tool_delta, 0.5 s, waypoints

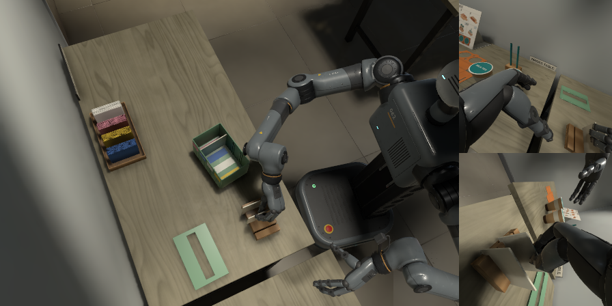R 185 1243 331, -42 87 -27, 52 -2 -86, 0, tips 16 39 123, 24 54 124, 6 53 124, -13 50 121. L 346 1117 144, -64 67 38, 43 -10 90, 96, tips 17 13 122, 29 -106 124, 6 -107 125, -18 -107 121. Base. Camera 2158, 5 91 40, 100 -6 0

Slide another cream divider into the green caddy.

R454486419500500499500t504528487i499482492m500491495r500496498 L500500500
